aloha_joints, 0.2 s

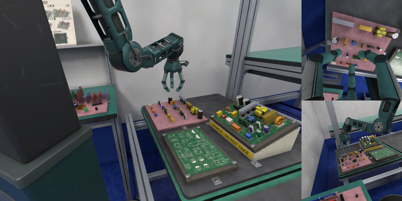R joints 19 14 90 26 -73 139, 502 -98 81, 0 0 -100, -93 -37 0, 46, tips 0 -38 153, 24 14 153, -24 14 153. Torso joints 828. Base. Camera -208 -304 334, 83 40 -40, 41 -91 -6
[0.333, 0.238, 1.568, 0.449, -1.271, 2.418, 0.31, 0.000, -0.038, 0.153, 0.024, 0.014, 0.153, -0.024, 0.014, 0.153, 0.828, 0.000, 0.000, 0.000]

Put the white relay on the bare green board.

[0.296, 0.217, 1.552, 0.459, -1.241, 2.395, 0.21, 0.000, -0.025, 0.152, 0.020, 0.011, 0.153, -0.020, 0.011, 0.153, 0.828, 0.000, 0.000, 0.000]
